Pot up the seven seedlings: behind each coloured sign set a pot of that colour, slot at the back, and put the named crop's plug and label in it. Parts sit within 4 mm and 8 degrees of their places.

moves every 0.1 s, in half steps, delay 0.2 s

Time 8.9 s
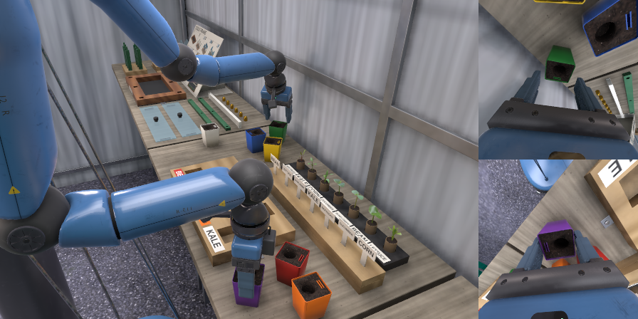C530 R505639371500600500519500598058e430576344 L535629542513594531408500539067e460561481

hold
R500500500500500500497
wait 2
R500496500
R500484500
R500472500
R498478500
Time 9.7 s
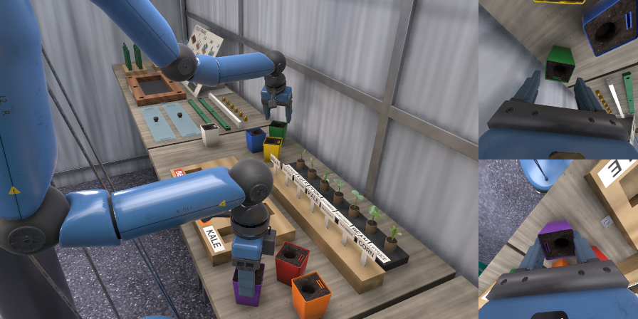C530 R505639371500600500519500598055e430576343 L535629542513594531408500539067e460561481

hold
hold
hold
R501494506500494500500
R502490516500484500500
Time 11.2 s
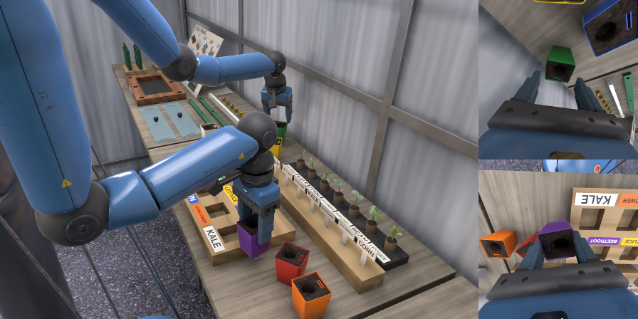C530 R508627396500600499433500574055e444577350 L535629542513594531408500539067e460561481

R510500559502438500500
R510498559502440500500
R510498557500440500500
R508500557500438500500
R508502557500438500500
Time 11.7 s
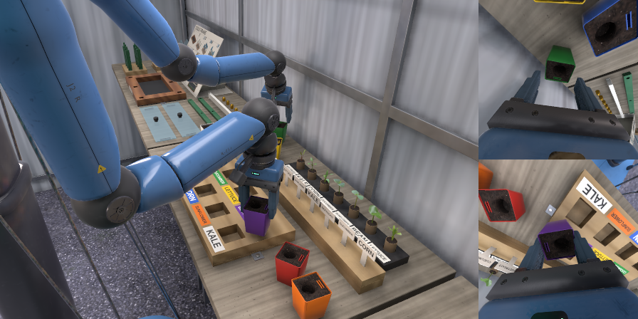C530 R511627412500600500403500524055e453576358 L535629542513594531408500539067e460561481

R510502557500440500500
R509500553502444500500
R508500545502452500500
R504502532500466500500
R503500520500478500500
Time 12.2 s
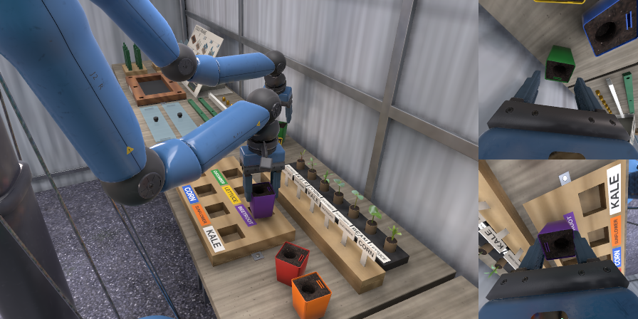C530 R513628427500600500405500470055e460573368 L535629542513594531408500539067e460561481

hold
hold
R498500498
hold
hold
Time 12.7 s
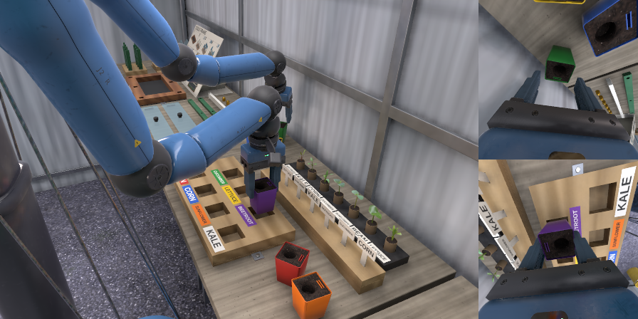C530 R514628430500600500408500461055e461573370 L535629542513594531408500539067e460561481

hold
R500510502
R498522502
R498530500
R500534500
R500530500
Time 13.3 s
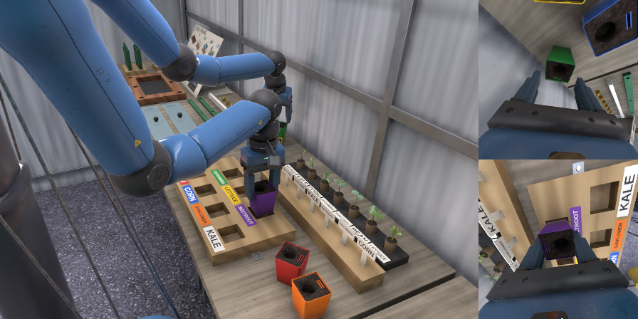C530 R513632430500600500408500461055e461572370 L535629542513594531408500539067e460561481

R500520500
R500510500
hold
hold
R498500500500500500511
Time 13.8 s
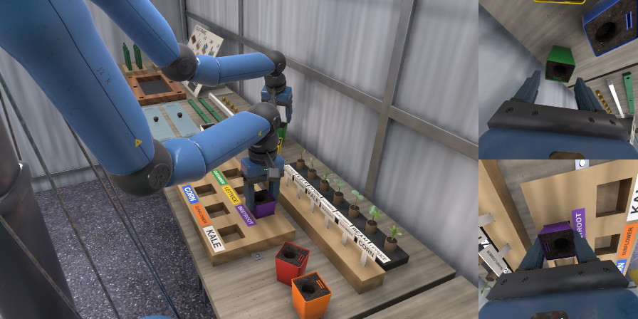C530 R513638430500600500408500461055e461572370 L535629542513594531408500539067e460561481

L498500502
R500488500
R500476498
R503460490
R505454475
R513464448 L500498498
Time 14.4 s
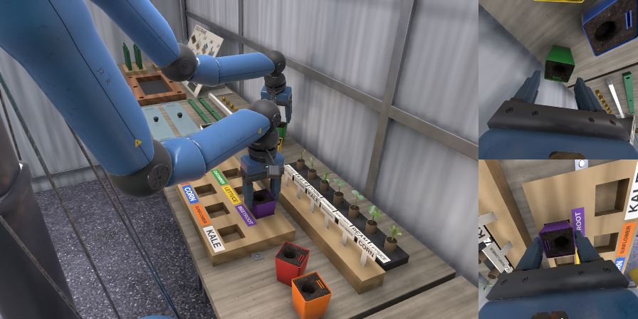C530 R513634430500600500408500461066e461573369 L534629543513594531408500539067e460561481

R521480422
R525492408
R527498401500502500500
R528502399
R527502401498502500500
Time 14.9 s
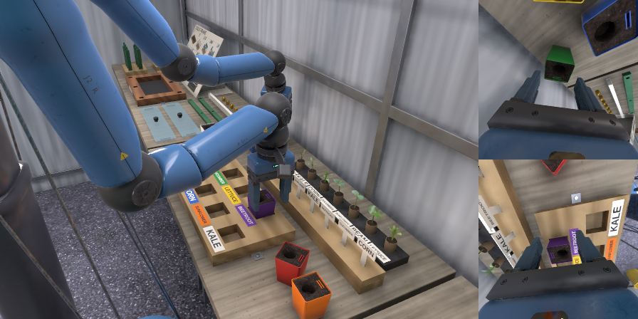C530 R519627412500600500408500461066e457575360 L534629542513594531408500539067e460561481

R527502401498502500500
R529502401
R526502399498502500500
R527502401
R526502410500502498500
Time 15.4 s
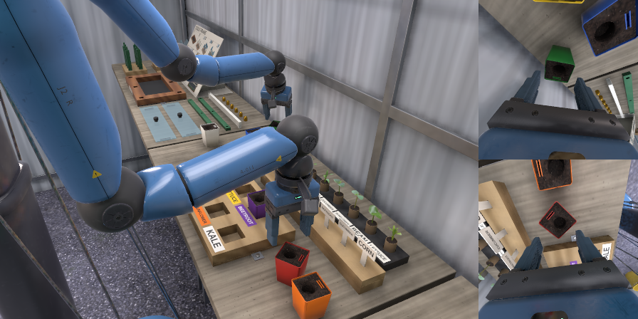C530 R527628384500600500407500463066e454576352 L534629542513594531408500539067e460561481

R521502420
R514500443
R509500466498500500500
R506500485
hold
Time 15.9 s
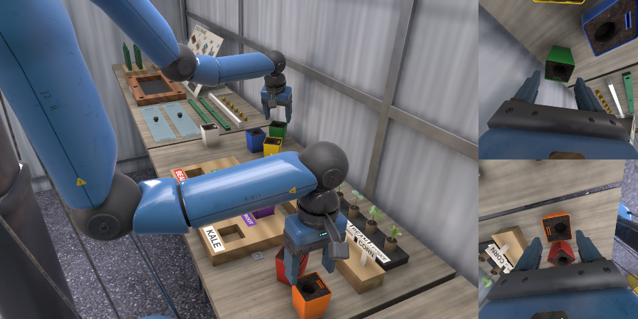C530 R533628364500600501407500464066e454576350 L534628542513594531408500539067e460561481

hold
hold
hold
hold
hold
hold
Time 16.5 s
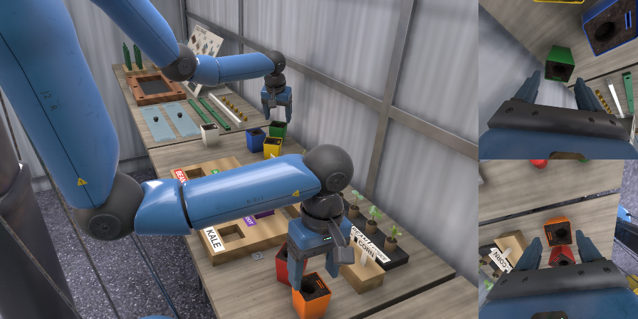C530 R533628363500600500407500464066e455576350 L534628542513594531408500539067e460561481

R500508500
R498520500 L498498498
R498536498
R498546498
R500538500
R500524500
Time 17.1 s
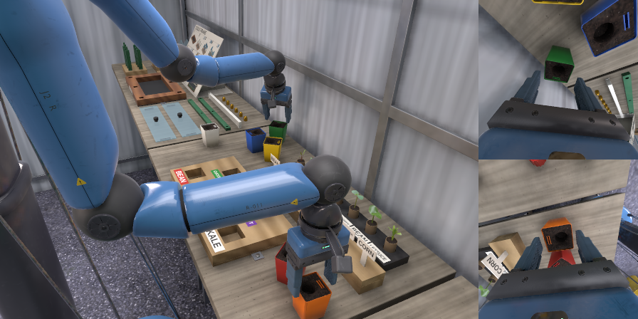C530 R533636362500600500407500464066e454576350 L534628542513594531408500539067e460561481

R500512500
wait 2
L500500500
hold
R500500500500500500497
hold
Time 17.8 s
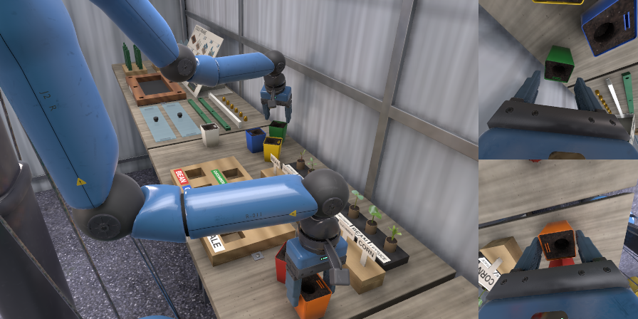C530 R533639362500600500407500464066e454576350 L534628542513594531408500539067e460561481

hold
R500498500500500500497
hold
R500500500500500500497
hold
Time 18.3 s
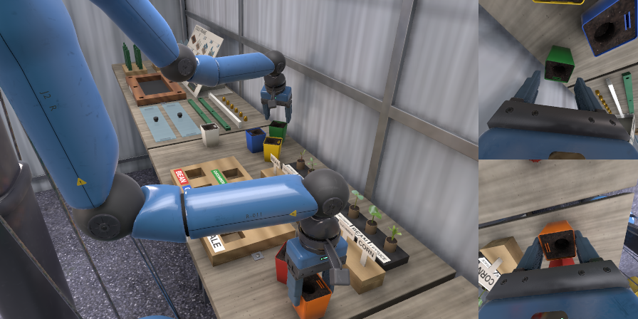C530 R533639363500600500407500464061e454576350 L534628542513594531408500539067e460561481

R500500500500500500497
hold
R500498500500500500497
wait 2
R498496500
R498484500
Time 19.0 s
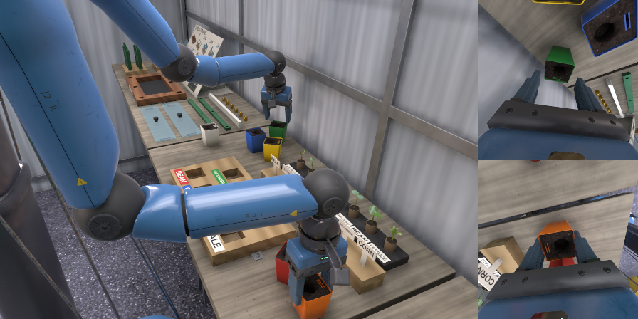C530 R533639363500600500407500464055e454576350 L534628542513594531408500539067e460561481

R500472500
R500478500
hold
hold
hold
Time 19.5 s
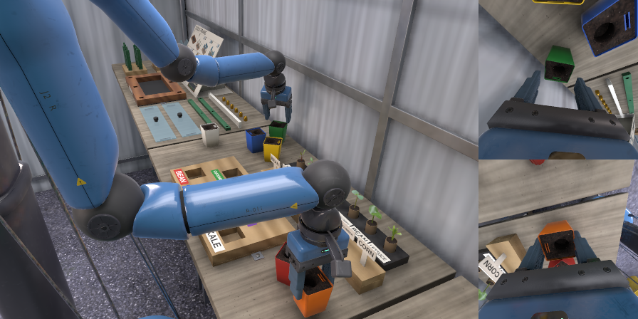C530 R533635363500600500407500464055e454576350 L534628542513594531408500539067e460561481

R488496498
R473490498
R452482501
R433478509 L498498500
R421478529
R422478549500498500500
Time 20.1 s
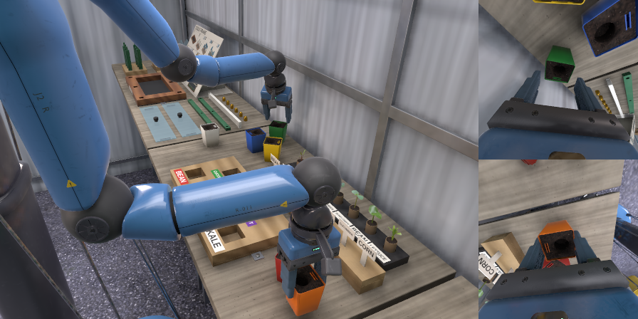C530 R526632363500600500407500464055e445577348 L534629542513594531408500539067e460561481

R431484568
R445492582
R456496591502498502500
R463498594
R467500597
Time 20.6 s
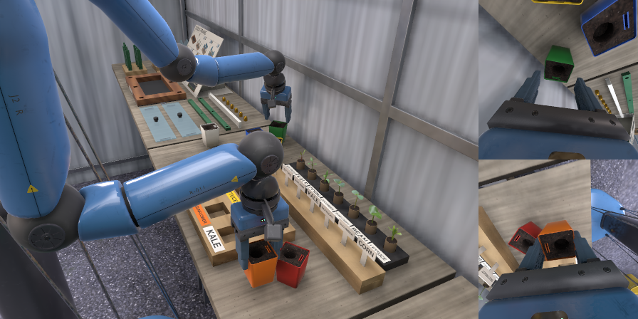C530 R507628379501600499407500463055e435577344 L534628542513594531408500539067e460561481

R467500597
R465498598500498500500
R466500600
R466500600
R465498596
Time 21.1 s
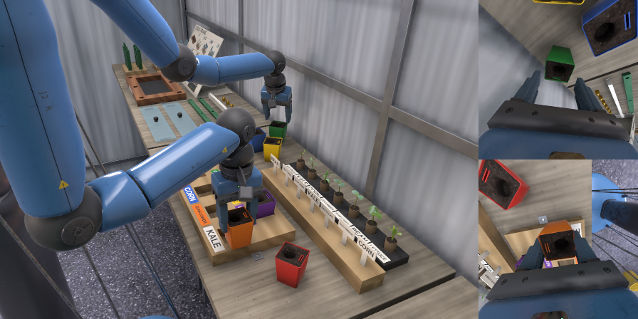C530 R497628405501600499408500461055e443577349 L534628542513594531408500539067e460561481

R464498588502498502500
R466498575
R475498554
R484498532
R492500513
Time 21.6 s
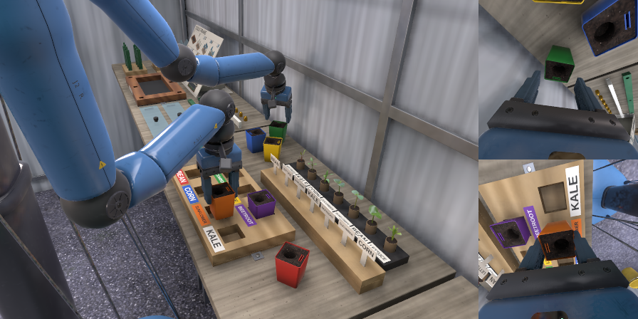C530 R487628428500600500408500461055e448576359 L534628542513594531408500539067e460561481

hold
hold
R500510500
R500520502
R500530502
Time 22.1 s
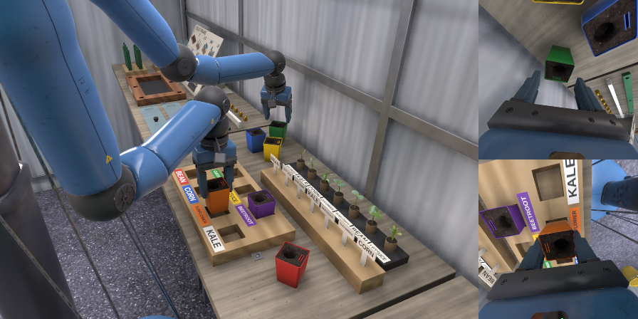C530 R485629431500600500408500461055e448576360 L534628542513594531408500539067e460561481

R500536500
R500530500
R500520500
R500510500
hold
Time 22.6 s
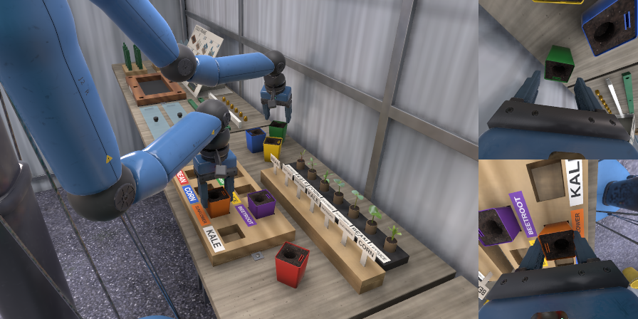C530 R485637431500600500408500461055e448576360 L534628542513594531408500539067e460561481

hold
R500500498500500500511
hold
hold
hold
hold
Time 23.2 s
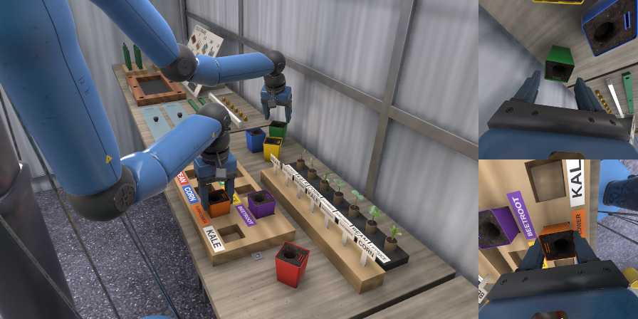C530 R485638431500600500408500461065e448576360 L534628542513594531408500539067e460561481

hold
R498494500
R498482500
R500470498
R501460492
R501448476
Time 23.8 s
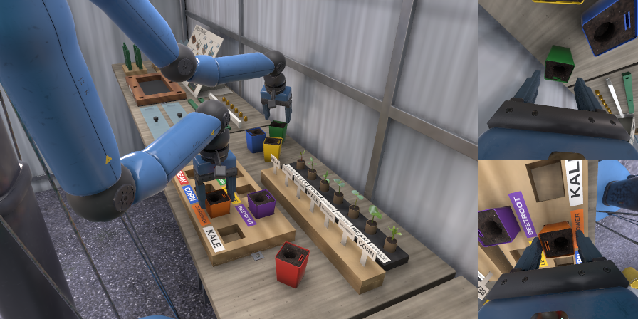C530 R485634431500600500408500461066e448576360 L534628542513594531408500539067e460561481

R500438454
R499438434
R499446419
R500460411
R499472403
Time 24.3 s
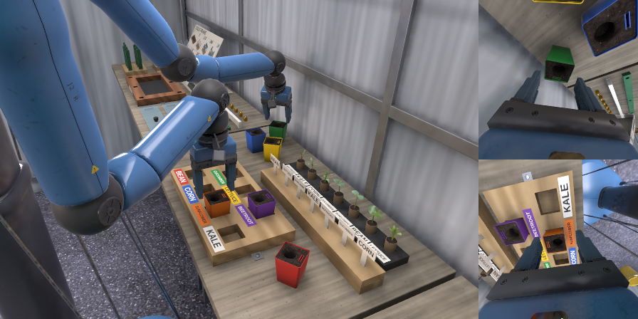C530 R485619417500600501408500461066e444577351 L534628542513594531408500539067e460561481

R498484399
R498494399
R500498399
R500500397
R498504397
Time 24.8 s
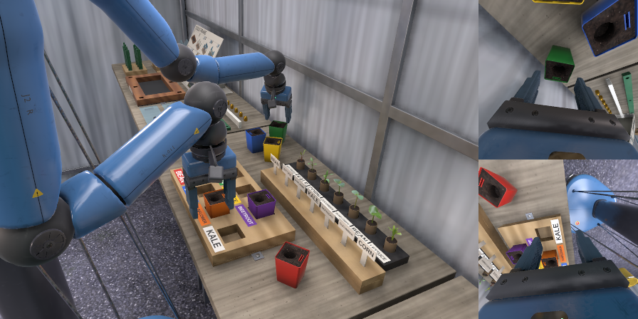C530 R486614390500600501408500461066e430576336 L534628542513594531408500539067e460561481

R498504399498498498500
R499504403
R500506411
R500506431
R500504456
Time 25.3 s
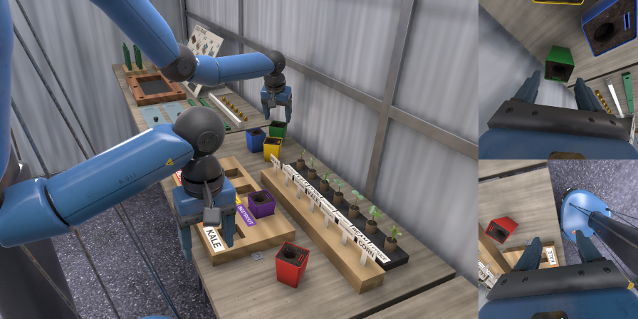C530 R486615363500600501408500460066e412571338 L534628542513594531408500539067e460561481

R500502474
hold
hold
hold
L500508500
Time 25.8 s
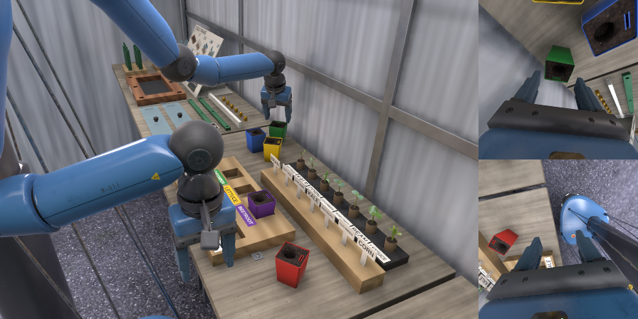C530 R486616357500600500408500460066e409571341 L534628542513594531408500539067e460561481

L502520500
L502536498
R500500500 L502544498
L500538500
L500524500
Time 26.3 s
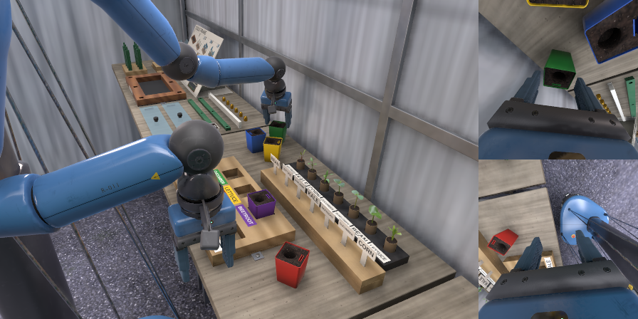C530 R486616357500600500408500460066e409571341 L535636542513594531408500539067e462560482

L500512500
L500502500
hold
hold
L500500500500500500497
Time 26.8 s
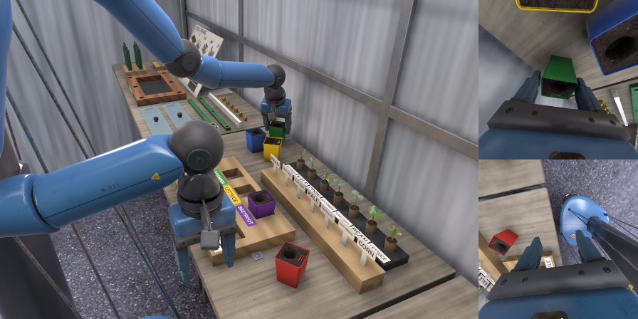C530 R486616357500600500408500460066e409571341 L535639542513594531408500539067e463559483

hold
hold
L500498500500500500497
hold
L500500498500500500497
hold
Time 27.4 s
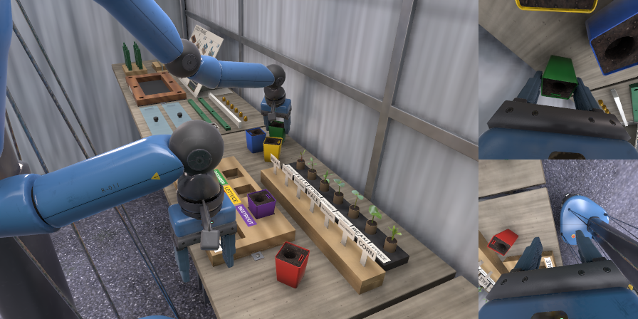C530 R486616357500600500408500460066e409571341 L535639542513594531408500539061e463559483

L498500500500500500497
R500500500
L500502500500500500497
L500502500
hold
L500500500
L500486500500500500497
L500474500
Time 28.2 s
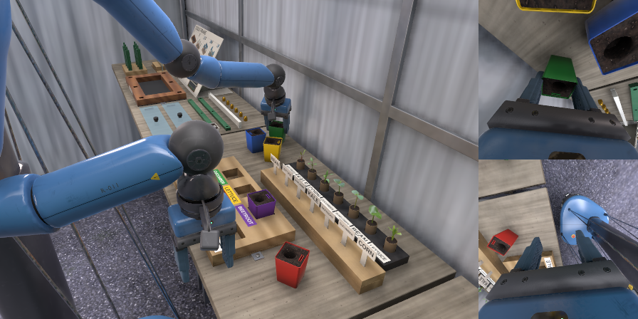C530 R486616357500600500408500460066e409571341 L535639542513594531408500539055e463559482

L500478500
hold
hold
hold
hold
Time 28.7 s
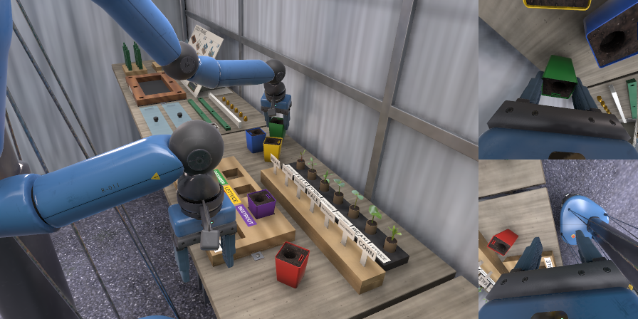C530 R486616357500600500408500460066e409571341 L534635542513594531408500539055e462560482

hold
hold
L500498502
hold
hold
L500500498
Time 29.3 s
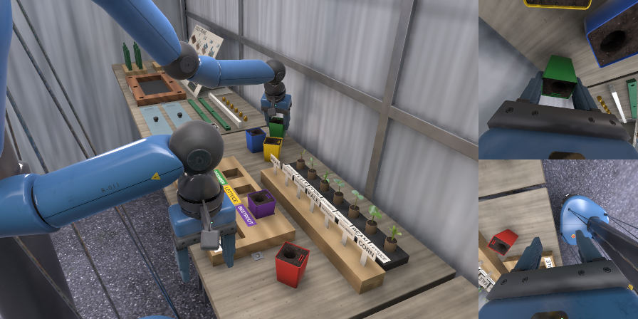C530 R486616357500600500408500460066e409571341 L535635542513594531408500539055e462560482

hold
L500492498
L500480498
L497462492500504500500
L491440481500506500500
L484434458500512500500
L474444431500520500500
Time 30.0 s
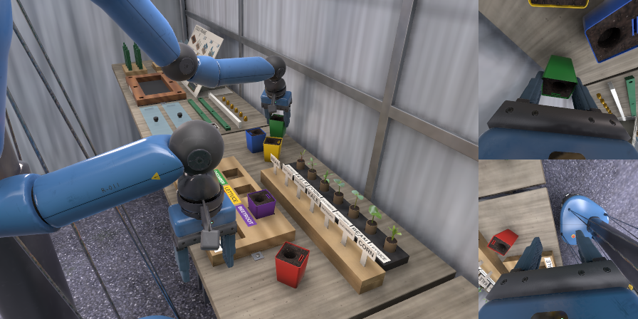C530 R486616357500600500408500460066e409571341 L534629541514594531409500541055e459563479

L465462412500526500500
L462482404500528500500
L460496403500528500500
L456500403500528500500
L450502406500530500500
